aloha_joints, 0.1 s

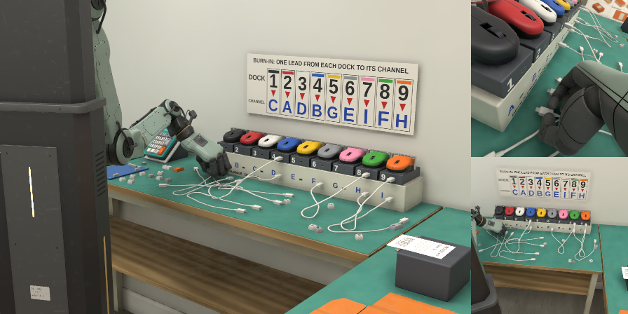R joints 8 13 89 -41 -94 108, 582 -216 7, 32 -15 -93, -42 -91 0, 1, tips 22 40 129, 24 68 131, 8 53 85, -13 48 76. Torso joints 635. Base. Camera -1298 -672 552, 95 20 -24, 21 -98 0
[0.136, 0.219, 1.561, -0.717, -1.634, 1.893, 0.01, 0.022, 0.040, 0.129, 0.024, 0.068, 0.131, 0.008, 0.053, 0.085, -0.013, 0.048, 0.076, 0.635, 0.000, 0.000, 0.000]

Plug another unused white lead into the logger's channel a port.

[0.118, 0.246, 1.550, -0.747, -1.686, 1.921, 0.00, 0.025, 0.061, 0.118, 0.029, 0.049, 0.118, 0.008, 0.053, 0.082, -0.013, 0.048, 0.073, 0.635, 0.000, 0.000, 0.000]
